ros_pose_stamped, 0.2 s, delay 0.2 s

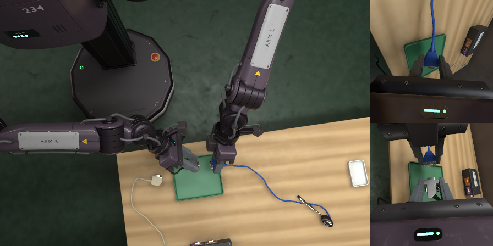R 462 289 86, 50 60 -62, 80 -3 60, 30. L 475 355 70, 58 -22 -78, 80 -3 60, 30. Camera 445 273 1025, -11 1 -99, 14 99 -1
right_pose: {position: {x: 0.4619, y: 0.2889, z: 0.0858}, orientation: {x: 0.574, y: 0.695, z: 0.433, w: 0.001}}
right_gripper: {position: 0.0305}
left_pose: {position: {x: 0.4751, y: 0.3553, z: 0.0698}, orientation: {x: 0.703, y: 0.630, z: 0.151, w: 0.293}}
left_gripper: {position: 0.0304}

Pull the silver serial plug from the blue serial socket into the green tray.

right_pose: {position: {x: 0.4654, y: 0.2889, z: 0.0839}, orientation: {x: 0.586, y: 0.685, z: 0.432, w: -0.011}}
right_gripper: {position: 0.0004}
left_pose: {position: {x: 0.4746, y: 0.3711, z: 0.0695}, orientation: {x: 0.721, y: 0.619, z: 0.143, w: 0.279}}
left_gripper: {position: 0.0000}
